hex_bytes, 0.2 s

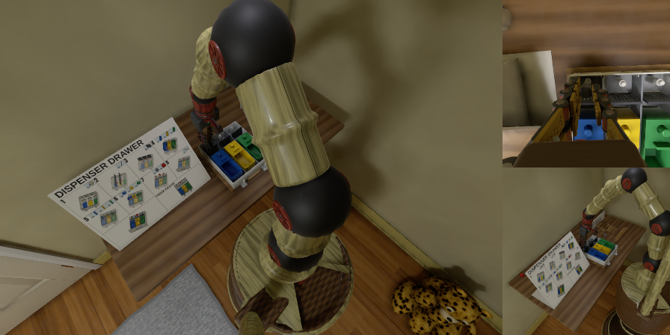R -183 754 559, -15 98 9, 74 5 67, 18. Base. Camera 860, 0 87 49, 100 0 0

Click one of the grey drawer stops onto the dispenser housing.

7DC7FE889800800800FFF800800800
